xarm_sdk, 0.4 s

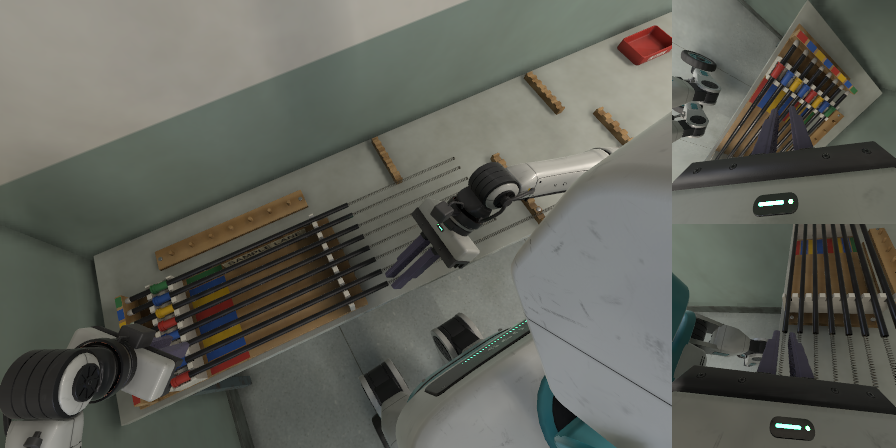R 314 6 66, -7 72 -69, 97 -11 -21, 16. L 394 413 169, 19 -2 -98, 76 63 14, 20. Base. Camera 201 147 775, 37 -13 -92, -50 -86 -8
right.set_servo_cartesian([314.3, 6.0, 66.3, -163.5, -43.6, 72.0])
right.set_gripper_position(108)
left.set_servo_cartesian([394.2, 413.0, 168.7, 172.0, 8.0, 128.4])
left.set_gripper_position(133)
base.move(0.0, 0.0, 0.0)

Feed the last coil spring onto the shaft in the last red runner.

right.set_servo_cartesian([313.4, -5.0, 66.3, -163.5, -43.6, 72.0])
right.set_gripper_position(110)
